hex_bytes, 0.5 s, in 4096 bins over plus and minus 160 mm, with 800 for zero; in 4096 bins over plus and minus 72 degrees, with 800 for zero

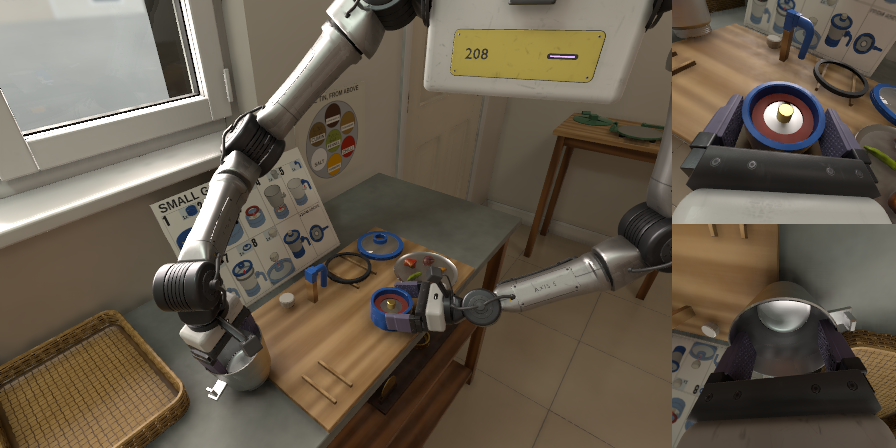R -201 540 459, 17 97 18, -45 23 -86, 78. L 114 596 610, -92 22 31, 32 0 95, 90. Base. Camera 645, -2 53 85, 100 3 0

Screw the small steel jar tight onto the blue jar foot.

89D69F6D37F07D86C81888008008008008008001B4800800800
